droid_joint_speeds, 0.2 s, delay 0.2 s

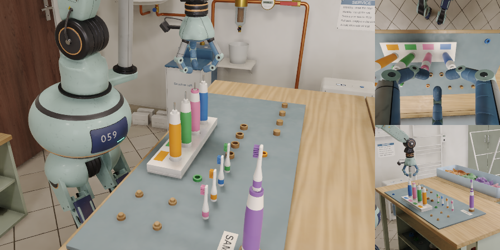R joints -19 -2 124 0 51 -62, 320 118 208, -1 4 -100, 17 98 4, 35, tips 0 -25 132, 22 13 132, -22 13 132. Torso joints 280. Base. Camera 895 -604 486, -58 69 -43, 76 64 0

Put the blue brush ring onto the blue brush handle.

[-0.65, 0.13, 0.16, -0.16, -0.28, 0.76, 0.75, 0.000, 0.000, 0.000, 0.000, 0.000, 0.000, 0.000, 0.000, 0.000, 0.000, 0.000, 0.000, 0.00]
